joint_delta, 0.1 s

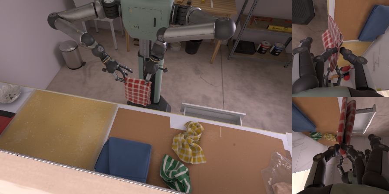R joints 76 65 -86 136 -45 -5 -21, 410 -77 1126, 17 66 -73, -99 12 -12, 0, tips 0 -9 146, 23 77 145, 0 8 148, -23 77 146. L joints 113 35 -110 140 -62 -14 15, 413 69 1142, 31 -25 -92, 95 9 29, 0, tips 0 6 144, 23 -77 145, 0 -11 147, -23 -84 143. Torso joints 893. Base. Camera 1156 227 1979, -59 -13 -79, -22 98 1

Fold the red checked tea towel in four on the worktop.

R500501500501500500500500t500527484i500500501m500460473r500501500 L501501500500499501499500t500478487i500500500m500538476r500495497 B500500500
